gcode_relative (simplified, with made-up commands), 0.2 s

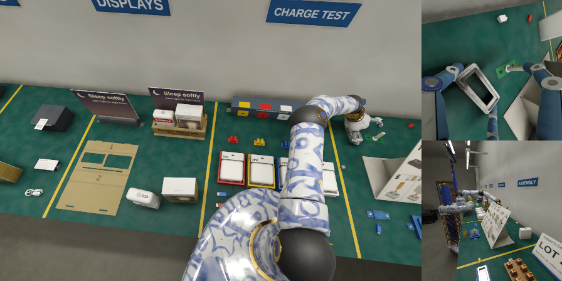R 719 -251 37, 28 -61 -75, -63 -70 34, 112, tips 0 -64 148, 60 35 147, -50 32 148. Base. Camera -2 180 787, 42 21 -88, 44 -90 0

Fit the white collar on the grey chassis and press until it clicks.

G91 G1 X-1.6 Y0.3 Z15.3 A0.0 B0.0 C0.2 S97.7
